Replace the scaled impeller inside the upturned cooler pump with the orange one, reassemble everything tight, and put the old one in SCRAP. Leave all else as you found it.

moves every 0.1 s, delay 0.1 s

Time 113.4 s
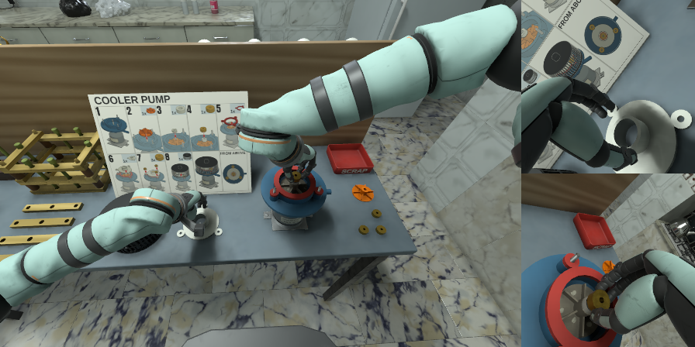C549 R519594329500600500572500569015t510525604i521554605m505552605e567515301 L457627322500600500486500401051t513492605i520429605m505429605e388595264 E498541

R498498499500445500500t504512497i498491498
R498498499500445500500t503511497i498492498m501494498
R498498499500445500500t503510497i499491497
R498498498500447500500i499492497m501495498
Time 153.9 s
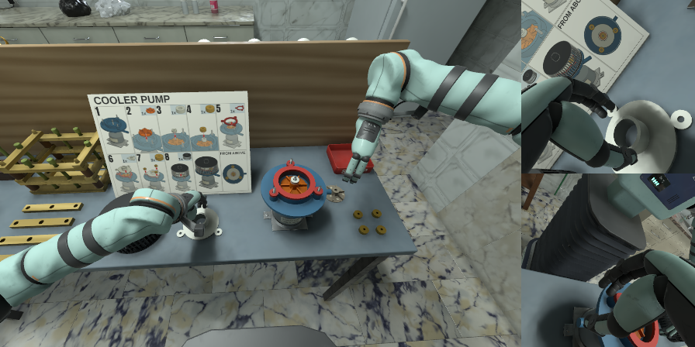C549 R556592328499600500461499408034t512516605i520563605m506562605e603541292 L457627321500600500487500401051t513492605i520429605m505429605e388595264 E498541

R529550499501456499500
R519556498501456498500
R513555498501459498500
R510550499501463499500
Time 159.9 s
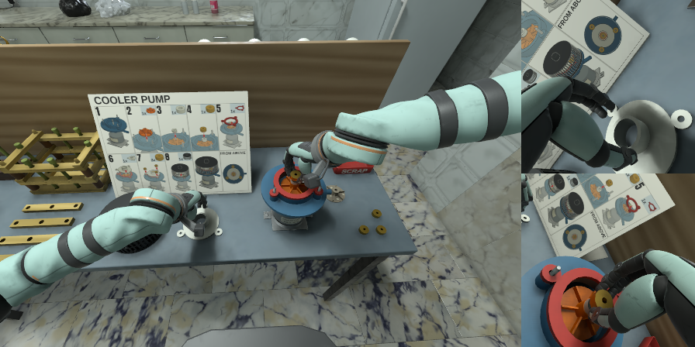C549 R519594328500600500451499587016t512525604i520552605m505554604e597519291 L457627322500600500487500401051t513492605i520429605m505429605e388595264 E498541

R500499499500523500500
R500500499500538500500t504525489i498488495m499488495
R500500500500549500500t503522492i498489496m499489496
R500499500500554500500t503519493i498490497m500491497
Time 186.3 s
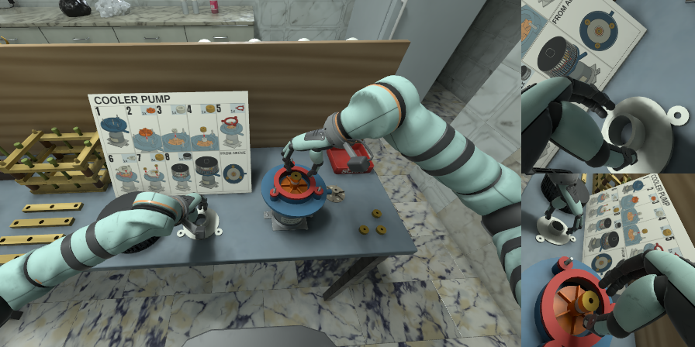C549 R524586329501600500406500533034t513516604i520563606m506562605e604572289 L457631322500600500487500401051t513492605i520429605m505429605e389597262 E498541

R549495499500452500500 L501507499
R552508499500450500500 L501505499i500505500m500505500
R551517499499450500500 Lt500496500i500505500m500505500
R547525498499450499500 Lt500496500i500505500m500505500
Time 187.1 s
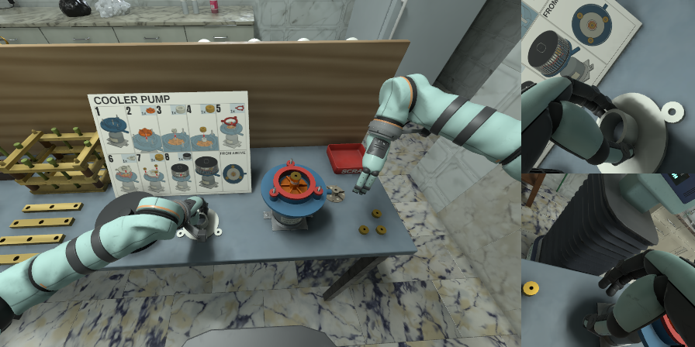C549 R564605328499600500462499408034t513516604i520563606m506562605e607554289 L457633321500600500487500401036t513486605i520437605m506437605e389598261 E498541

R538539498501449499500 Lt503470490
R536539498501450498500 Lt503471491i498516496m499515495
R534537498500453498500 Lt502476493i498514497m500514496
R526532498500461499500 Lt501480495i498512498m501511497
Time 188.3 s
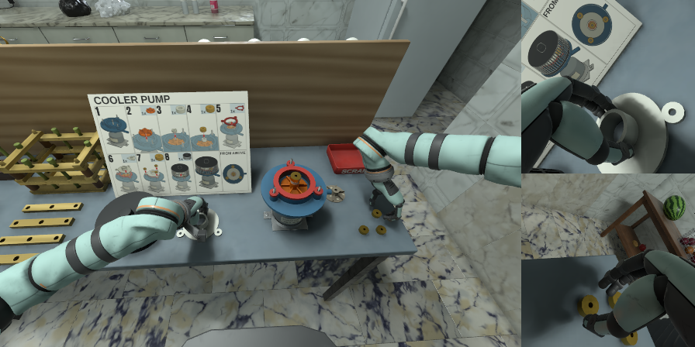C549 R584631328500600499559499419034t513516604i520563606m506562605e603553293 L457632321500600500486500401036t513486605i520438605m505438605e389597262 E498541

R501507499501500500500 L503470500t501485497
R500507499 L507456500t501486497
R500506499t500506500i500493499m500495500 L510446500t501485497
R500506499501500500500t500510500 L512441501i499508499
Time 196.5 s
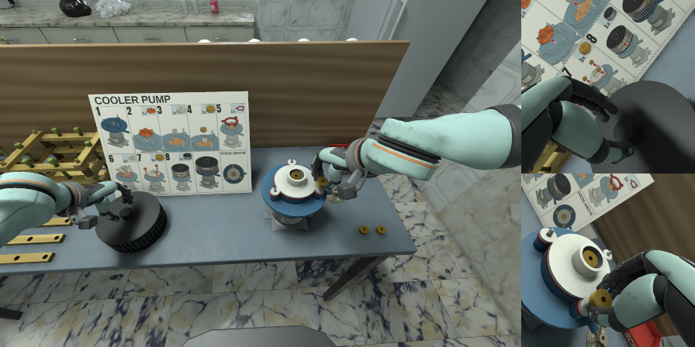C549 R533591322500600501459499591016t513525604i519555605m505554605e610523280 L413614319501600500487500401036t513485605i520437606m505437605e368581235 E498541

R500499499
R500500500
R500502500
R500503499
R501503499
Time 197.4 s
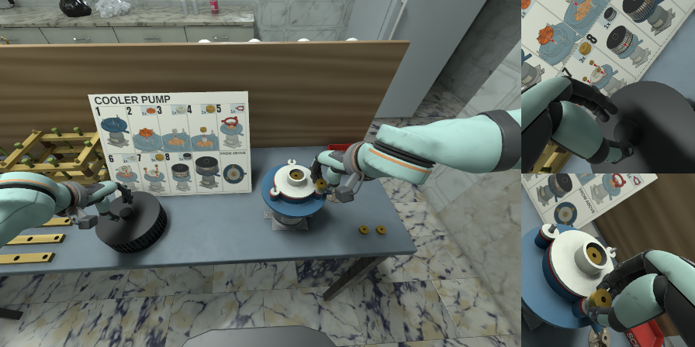C549 R533593322500600501459499591017t513525604i519555605m505554605e610524281 L413614319501600500487500401036t513485605i520437606m505437605e368581235 E498541

hold
R500501499t501521492i499488496m500492497
R500503499500502500500
R501502499500511500500t502521492i499487496
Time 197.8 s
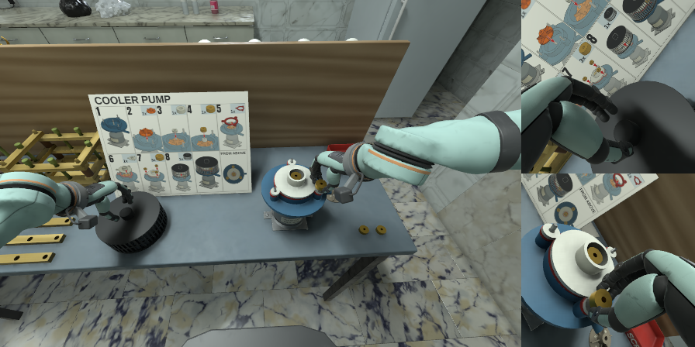C549 R533594322501600501463499593016t512525604i520554605m505554605e610525282 L413614319501600500487500401036t513485605i520437606m505437605e368581235 E498541

R501500499500523500500
R500499500500538500500
R500499500500549501500t503519493i498488496
R500499500500553501500i498489497m500493498
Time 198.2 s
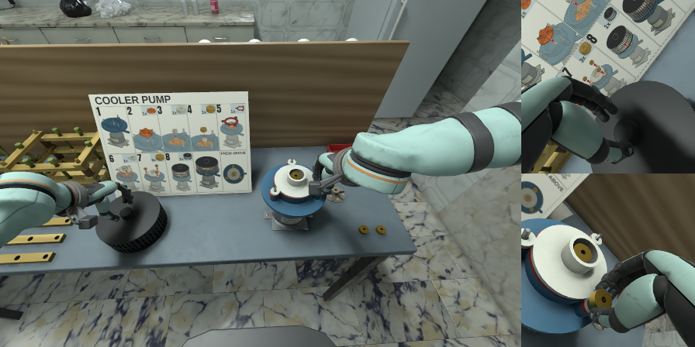C549 R533594322500600500513500599016t511525604i520554605m505554605e599523291 L413614319501600500487500401036t513485605i520437606m505437605e369581235 E498541

R501499500500554500500t504518494i498490497m500494498
R501499500500555499500t504518494i498491497
R501499500500555499500t504517495i498492497m500495498
R501499499500554500500t504515495
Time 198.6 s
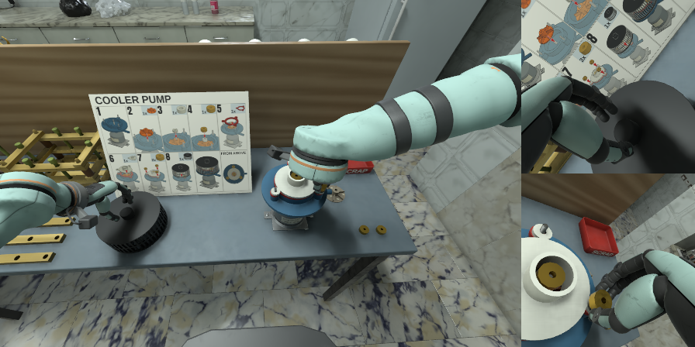C549 R533594322500600501582500557017t511524604i520553605m505553605e581523301 L413614319501600500487500401036t513485605i520437606m505437605e369581235 E498541

R501499499500554500500t504515496i499493498m500496499
R501499500500554500500i499492498
R501499500500554500500t504518494i499491497m500494498e494522508
R501499499500554501500e499522506
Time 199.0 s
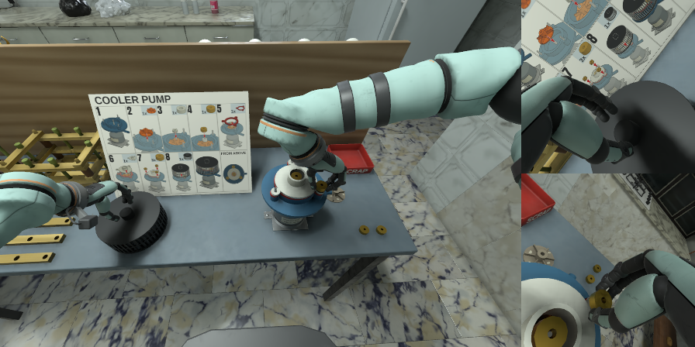C549 R533594322501600501597500477017t512525604i520554605m506554606e575529305 L413614319501600500487500401036t513485605i520437606m505437605e369580235 E498541

R501500500500554501500t504516495i498491497m500494498
R502499500501554501500t504515495m500495498
R502499499501554500500t504514496e518527499
R501499499500554501500t504515495
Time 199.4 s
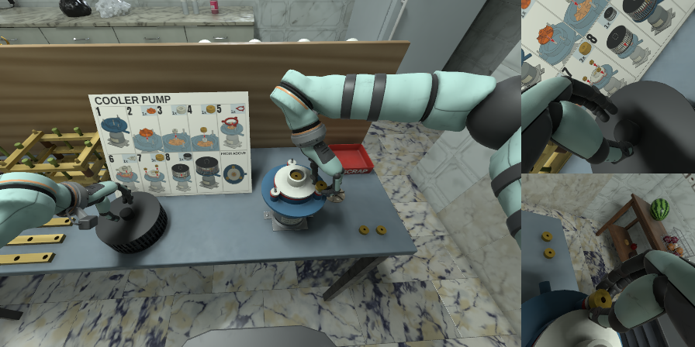C549 R533594322501600501548501412017t512525604i520554605m506554605e580540305 L413614319501600500487500401036t513485605i520437606m505437605e369580235 E498541

R501499499500554501500t504516495m499494498
R502499499500554501500t503518494i499489497
R502499499500554501500t503519494m499493498
R501499499500554500500
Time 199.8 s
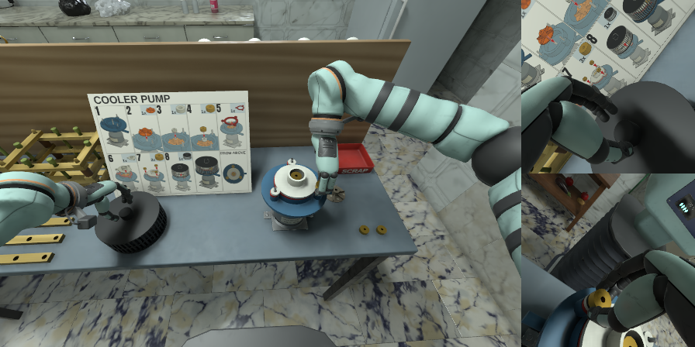C549 R533594322500600501468501405017t513525604i520555605m505554605e592558299 L413614318501600500487500401036t513485605i520437606m505437605e368580234 E498541

R501499498500554500500t503518494i498489496
R501499498500554501500t503517495i498490497m500495498e521543473
R501499498500555501500t503515495i498491497m500496498
R500499499500555500500t503513496i498492498m500497498
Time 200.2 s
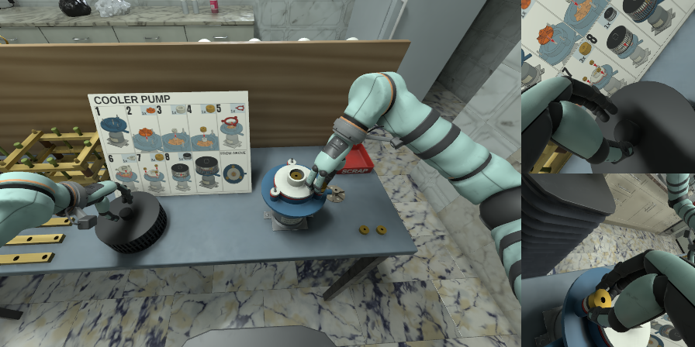C549 R533594322501600501405501470017t513525604i520554605m505554605e602576288 L413614319501600500487500401036t513485605i520437606m505437605e368580234 E498541

R500499499500554500500i498493498e509531475
R500499499501554500500i499492498
R500499499500552501500t503515495i499491497m500495498
R500499499500542501500t503517494i499489496m500494498
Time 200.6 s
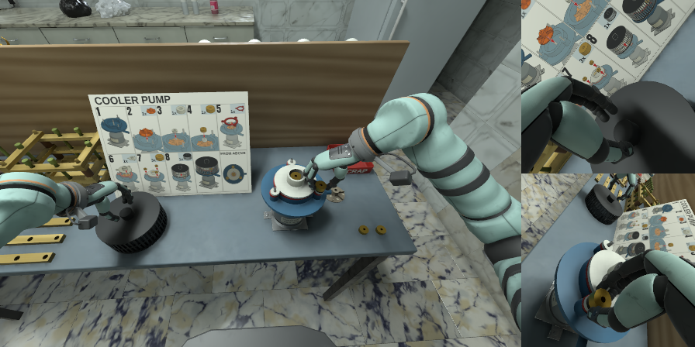C549 R533595322501600501408500540017t513525604i520555605m505554605e606587278 L413614319501600500487500401036t513485605i520437606m505437605e368581235 E498541

R499499499500528501500t502514496i499491498m500495499
R499498499500505500500t501504499i499497500m500499500
R500498499500482500500t500499500i500501500m500501500
R500499499500462499500t500499500i500502500m500502500
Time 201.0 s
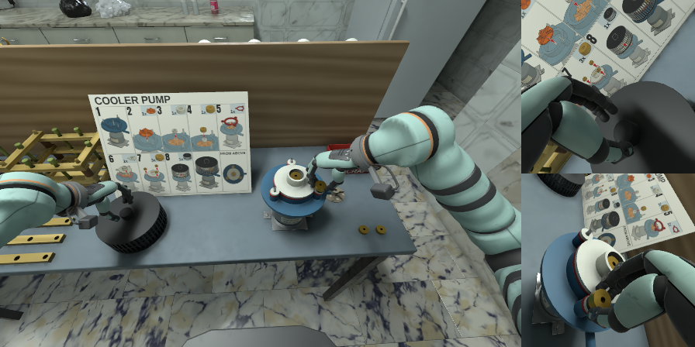C549 R533594322500600501413500550019t514523605i520555606m505554605e606588278 L413614319501600500487500401036t513485605i520437606m505437605e368581235 E498541

R500499499500450499500t500499500i500502500m500503500e496486515
R500499499500447500500t500498500i500502500m500503500
R500498499500446500500t500494500i500505500m500506500
R500498499500446500500t499494500m500504500
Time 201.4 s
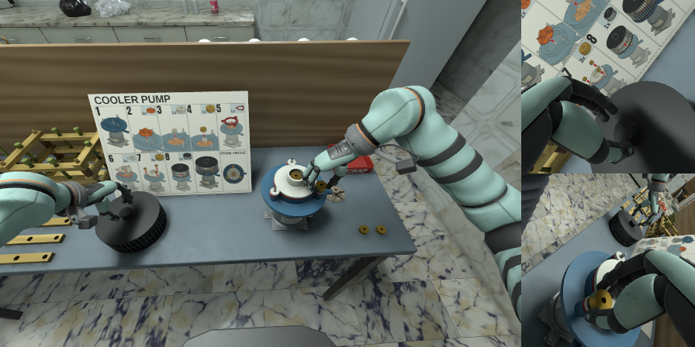C549 R533594322501600501404501473025t514521605i520559606m505558605e603578286 L413614319501600500487500401036t513485605i520437606m505437605e368580235 E498541

R500498499500446500500t499496500i500503500m500503500
R500498499500446500500t499499500
R500498499500446500500e473461526
R500498499501446500500
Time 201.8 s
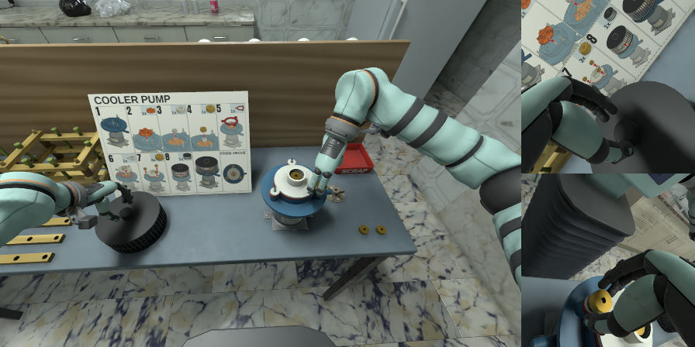C549 R533594322500600500455500411032t513517605i520561606m505561605e594561298 L413614319501600500487500401036t513485605i520437606m505437605e368580235 E498541

R500498499501446500500
R501498499501446499500
R501498499500445499500
R501499498500445500500
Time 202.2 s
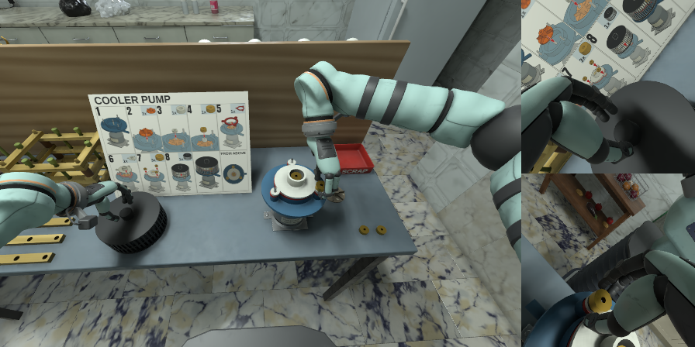C549 R533594322501600501536500407032t513517605i520561606m505561605e581541304 L413614319501600500487500401036t513485605i520437606m505437605e369580235 E498541

R501499498500446500500
R501499499500447500500
R501498499500446500500e489477497
R501498498500446500500
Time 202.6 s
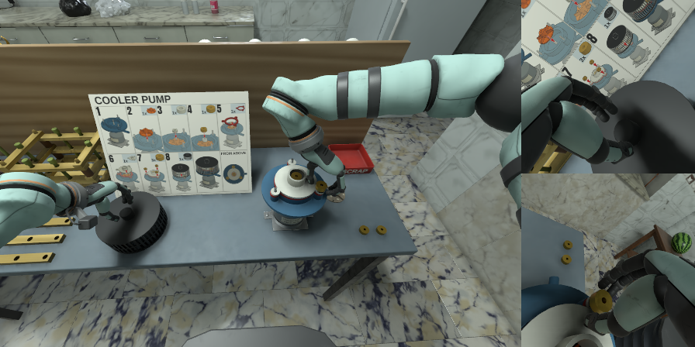C549 R533594322500600501597500474031t513517605i520561606m505561605e574528304 L413614319501600500487500401036t513485605i520437606m505437605e369581235 E498541

R501499499500447500500
R501499499500446500500
R501498499500446499500
R501498499500447500500
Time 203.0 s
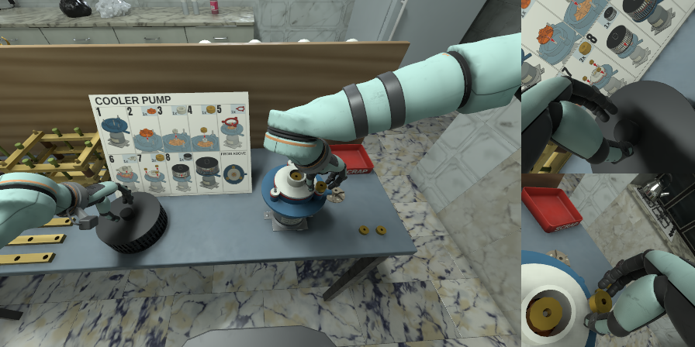C549 R533594322501600501589499546031t513517605i520561606m505561605e577519300 L413614319501600500487500401036t513485605i520437606m505437605e369581235 E498541

R501499499500447500500e532496486
R501499499500447500500
R501499499500447500500t500504500i500496500m500497500
R502498499500447500500t500506500i500493500m500495500
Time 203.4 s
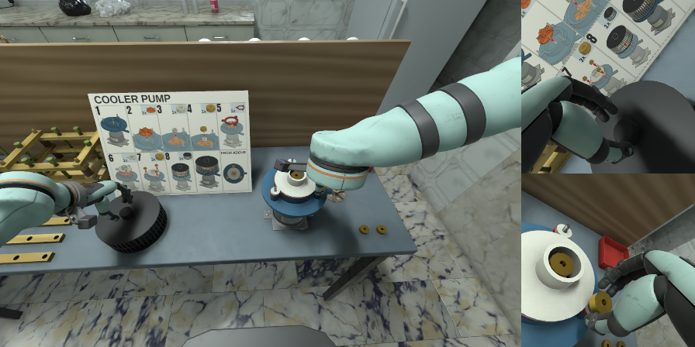C549 R532594322501600501526499597030t513518605i520561606m505560605e593518292 L413614319501600500487500401036t513485605i520437606m505437605e368580235 E498541

R502498499500449500500m500495500
R502498499500458501500t500505500i500495500m500495500
R501498500500470501500t500503499i500497499m500499499
R501499501499485501500t501513496i499492497m500495497
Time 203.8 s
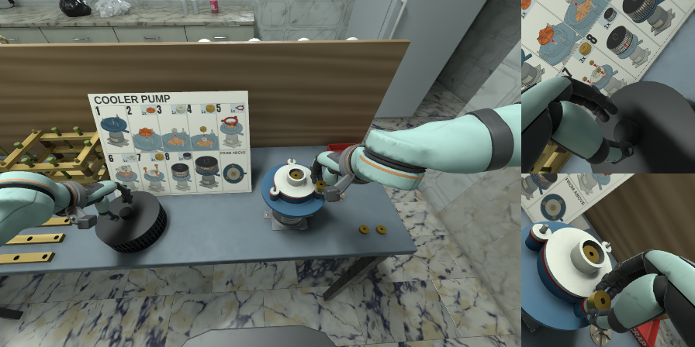C549 R532594322501600502463499593020t513523605i520555606m505555605e608521282 L413614319501600500487500401036t513485605i520437606m505437605e368580235 E498541

Rt502524490i498486495m500490495
Rt503530487i498484494m500487495
Rt502527489i498486495m500490496
R500498499500502500500t503529487i497484494m499488495
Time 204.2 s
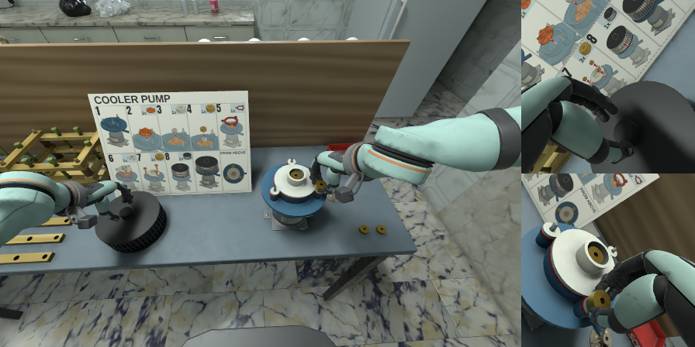C549 R533594322500600501459499591016t513525604i521553605m506554604e609521281 L413614319501600500487500401036t513485605i520437606m505437605e368580235 E498541

R500499499500512500500i497485494m499489495
R500499500500524500500t503526489i497486495m499490496
R500499500500538500500t503523491i497488496m500492497
R500499500500549500500t503521492i497489496m500493497
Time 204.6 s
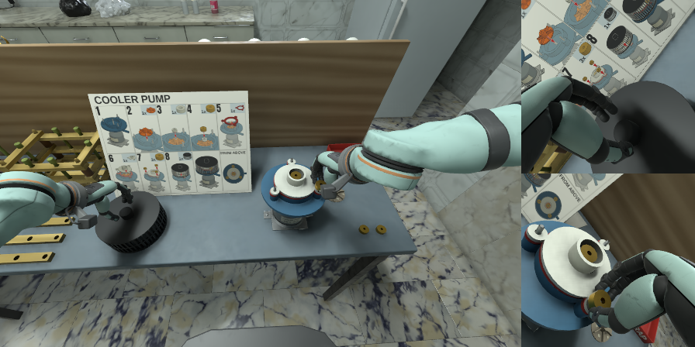C549 R533594322500600500493500600016t512525604i520554605m505553604e602520287 L413614319501600500487500401036t513485605i520437606m505437605e368580235 E498541

R500499500500554500500t503519493i498489496m500494497
R500499500500555500500t503518494i499490497m500495498
R501499500501554500500
R501499499501555500500t504519493
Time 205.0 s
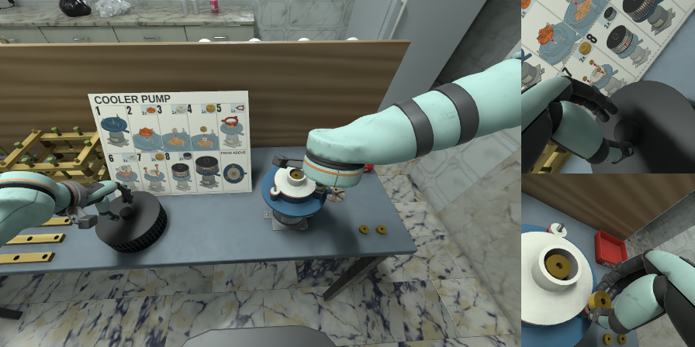C549 R533594322500600501568500573017t511524604i520553605m505553604e584519298 L413614319501600500487500401036t513485605i520437606m505437605e369580235 E498541

R501499499500555500500
R501499499500555500500
R501499499500555500500t505521492i498489496m500493497
R501499499500554500500t505522492i498488496m500492497
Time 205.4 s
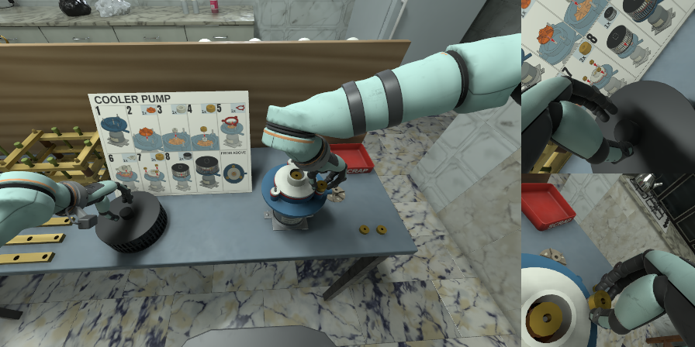C549 R533594322500600501600500498016t511525604i521554605m505554604e574523303 L413614319501600500487500401036t513485605i520437606m505437605e369580235 E498541

R501499499500554500500
R501499499500555501500t506522492
R501499499500555501500t506521492m499492497e515532503
R501499499500554501500
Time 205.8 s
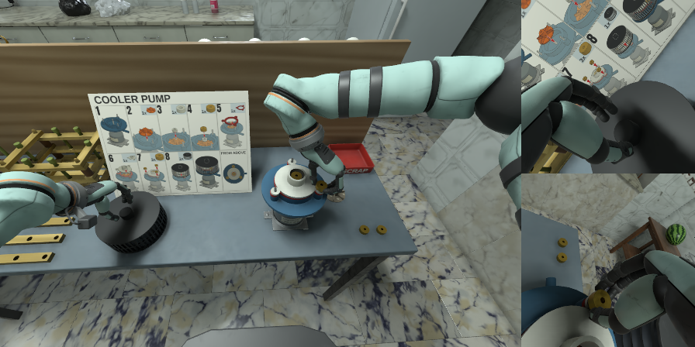C549 R533594322500600501565500424016t512525604i521554605m506554604e577535305 L413614319501600500487500401036t513485605i520437606m505437605e369580235 E498541

R501499499500553501500t505519493i497488496m499493497
R501499499500553500500m500494498e528544492
R501499499500554500500t504518494i497489496
R501499499500554500500i498488496m500495498
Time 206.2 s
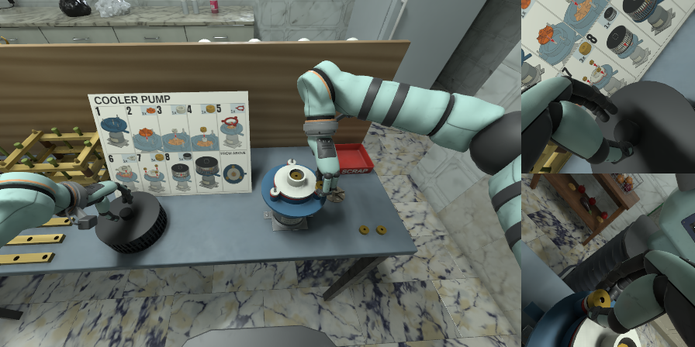C549 R532594322500600501478501402016t513525604i520554605m505553604e589553301 L413614318501600500487500401036t513485605i520437606m505437605e368580234 E498541

R501499499500554500500
R501499498501554500500
R501499498501554501500e521544473
R501499499500555501500
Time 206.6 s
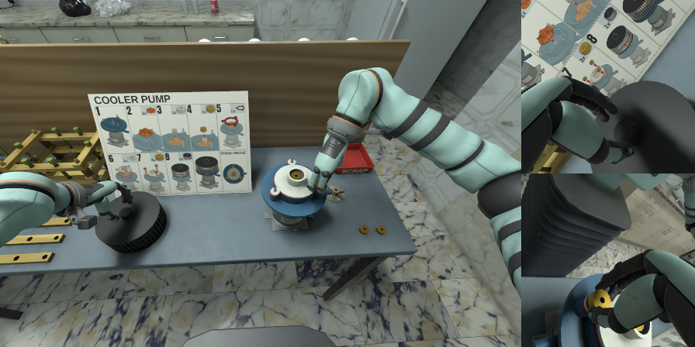C549 R533594322501600501419501442016t513525604i520554605m505553604e600573291 L413614319501600500487500401036t513485605i520437606m505437605e368580234 E498541

R501499499500554501500t504519493
R500499498500554500500e509531475
R500499498501554500500
R500499499501552501500t504520492i497487495m500493497
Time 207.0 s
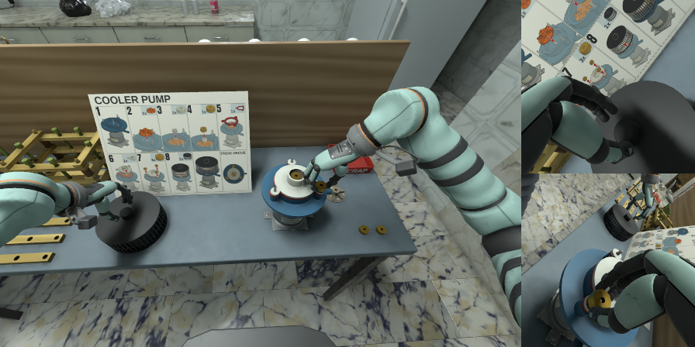C549 R533594322501600500402501521016t513525604i521554605m505554604e605586280 L413614319501600500487500401036t513485605i520437606m505437605e368580235 E498541

R499499499501542501500
R499499499500528500500t503516495i498489497m500495499
R500498499500505500500t501506499i500497500m500498500
R500499499500481500500t499500500i501501500m500501500
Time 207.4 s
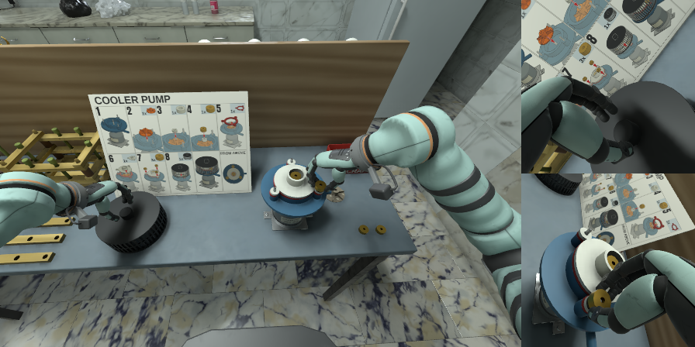C549 R533594322500600501416500554018t513524604i520555606m505554604e605589278 L413614319501600500487500401036t513485605i520437606m505437605e368580235 E498541

R500499499500462499500t500499500i500501500m500502500
R500499499500451499500t500499500i500502500m500503500e495486515
R500499499500447500500t500498500i500502500m500503500
R500499499500446500500t500495500i500505500m500505500
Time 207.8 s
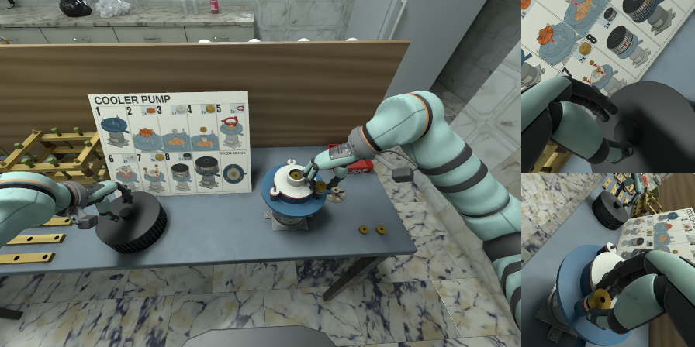C549 R533595322501600500400501494022t514522604i520557606m505556604e604582283 L413614319501600500487500401036t513485605i520437606m505437605e368580235 E498541

R500498499500446500500t499494500
R500498499500445500500t499496500i500503500m500503501
R500498499500445500500
R500498499501446500500
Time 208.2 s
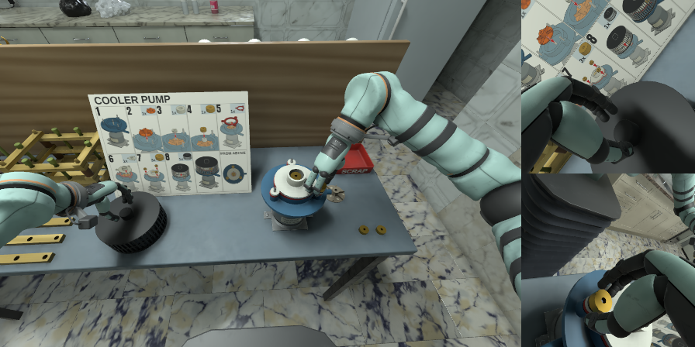C549 R533595322501600500438500421031t513517604i520561606m505561605e597565295 L413614319501600500487500401036t513485605i520437606m505437605e368580235 E498541

R500498499501446500500
R500498499500446500500
R500498499500446500500
R501499499501446500500
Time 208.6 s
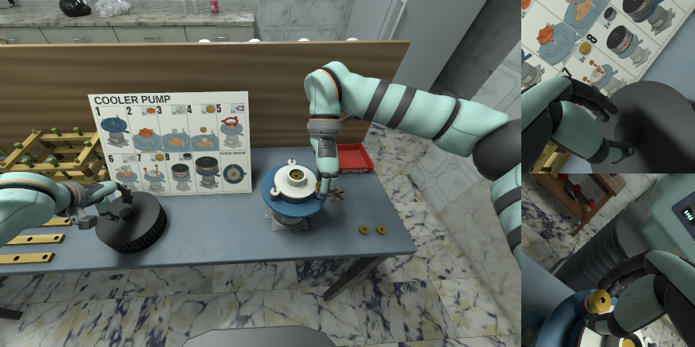C549 R533594322500600500516500401031t513517604i520561606m505561605e585546303 L413614319501600500487500401036t513485605i520437606m505437605e368580235 E498541

R501499498501446500500e472464506
R501499498500446499500
R501499499500446499500
R501499499500446500500
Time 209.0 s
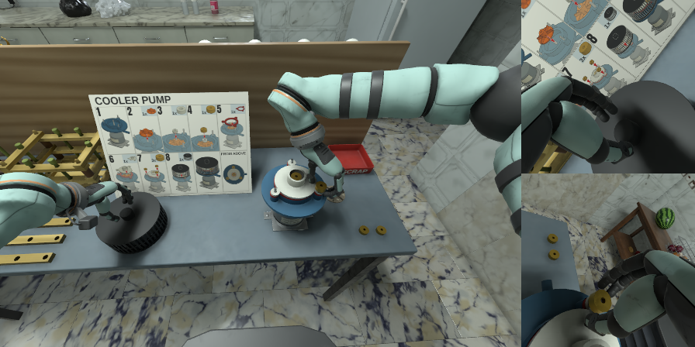C549 R533595322501600501589500455031t513517604i520561606m505561605e574530305 L413614319501600500487500401036t513485605i520437606m505437605e369581235 E498541

R501498499500446500500e497479495
R501498499500446500500
R501499499500446500500
R501499499500447500500
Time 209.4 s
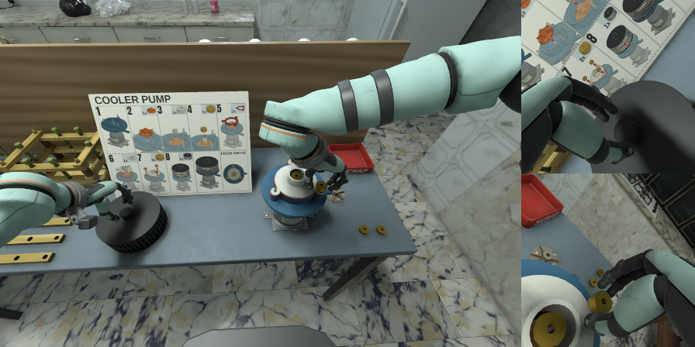C549 R533594322500600501596500526031t513517604i520561606m505561605e575521302 L413614319501600500487500401036t513485605i520437606m505437605e369580235 E498541

R501499499500447500500
R501498499500447500500e532496486
R501498499500447500500
R501499499500447500500t500503500i499496500m500497500
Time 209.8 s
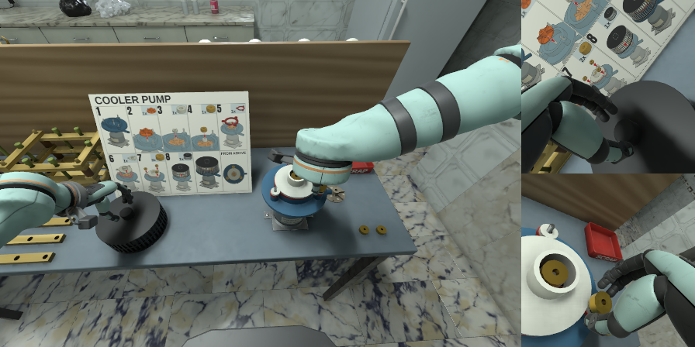C549 R533594322501600501546499589031t513517604i520561606m505561605e589518295 L413614319501600500487500401036t513485605i520437606m505437605e369580235 E498541

R502499499500447500500t500505500i499494500m500495500
R502499499500449500500i500493500m500495500
R502499499500458500500t500504500i500494500m500495500
R501499500500470501500t500501500
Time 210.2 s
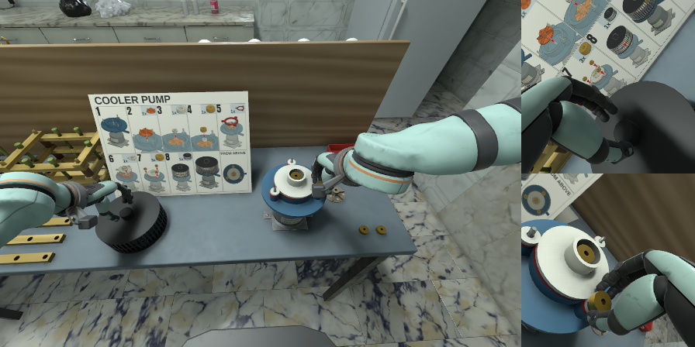C549 R532594322501600501472499596021t513522604i520555606m505556605e606521284 L413614319501600500487500401036t513485605i520437606m505437605e368581235 E498541

R501499500499485501500t501508498i499495498m500496498
Rt502520493i498489496m500492496
R500498499500500501500t503530487i498483493m500487493
Rt503529487
